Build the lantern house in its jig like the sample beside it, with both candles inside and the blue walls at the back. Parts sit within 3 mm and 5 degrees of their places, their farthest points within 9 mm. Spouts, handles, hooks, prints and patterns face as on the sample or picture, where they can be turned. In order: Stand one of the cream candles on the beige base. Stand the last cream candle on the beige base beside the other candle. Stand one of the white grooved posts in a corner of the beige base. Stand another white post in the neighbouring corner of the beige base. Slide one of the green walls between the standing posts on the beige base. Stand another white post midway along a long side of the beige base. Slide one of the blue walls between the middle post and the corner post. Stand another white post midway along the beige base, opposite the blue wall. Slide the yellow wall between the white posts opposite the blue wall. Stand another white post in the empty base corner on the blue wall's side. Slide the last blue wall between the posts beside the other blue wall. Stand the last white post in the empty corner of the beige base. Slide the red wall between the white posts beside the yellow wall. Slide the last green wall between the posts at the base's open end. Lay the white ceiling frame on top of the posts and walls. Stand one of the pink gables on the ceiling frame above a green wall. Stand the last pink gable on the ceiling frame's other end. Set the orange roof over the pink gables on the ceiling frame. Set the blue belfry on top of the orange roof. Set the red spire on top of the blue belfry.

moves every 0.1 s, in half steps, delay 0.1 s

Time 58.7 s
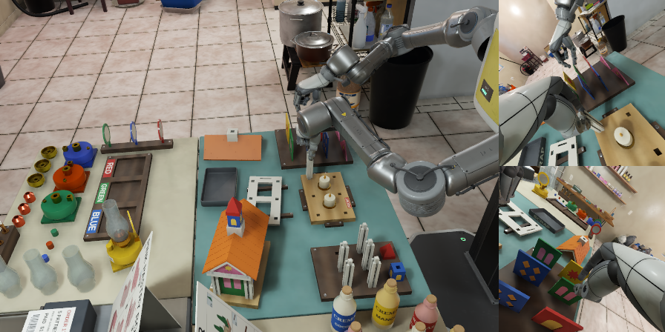C539 R541714588488599500401488495002t517538634i517566635m507547580r489544571e637679650 L539715528502600501507501400005t516465634i517436635m507451567r489454560e590668432

Rt500498500i500500501m499500501r500500501 L501520497t501480493
L501522497t501480493
Ri499503501 L502522495t501481494
L502518495t501481494
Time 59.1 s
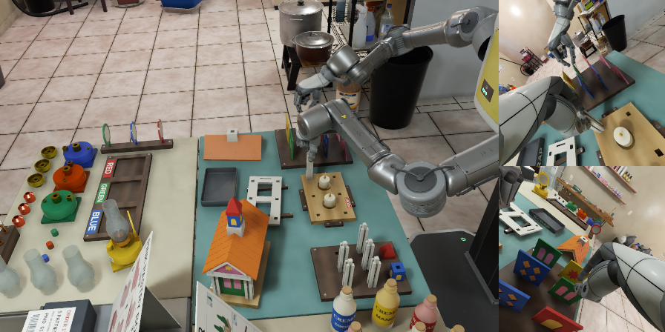C539 R541714588488599500401488495003t516537634i517565636m506547580r489544572e637679650 L539717528501600501507501400004t516464634i517436635m507451567r489454560e590669433

Lt501481494
Lt501481493
Lt501481493
Lt501485495i503515495
L502506495t500495499i501505499
L502502495t500500501i500499500
Lt500501500
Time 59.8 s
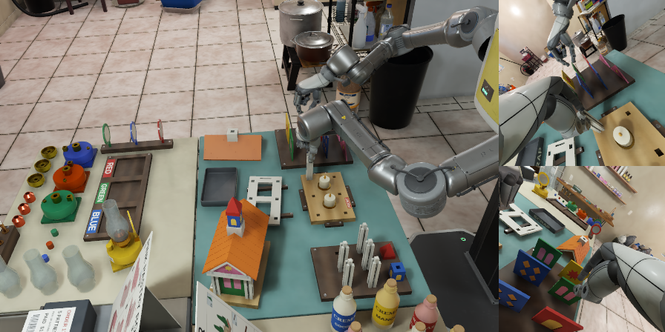C539 R541714588488599500401488495003t516537634i517565636m506547581r489544572e637679650 L539717528502600501507501400006t516466634i517435636m507451567r489454560e590669433

Li500499500
L503502497t500501500i500499500
L503498497t499503500i499497500
L503496497t499507500i499492500m500501503r500501503
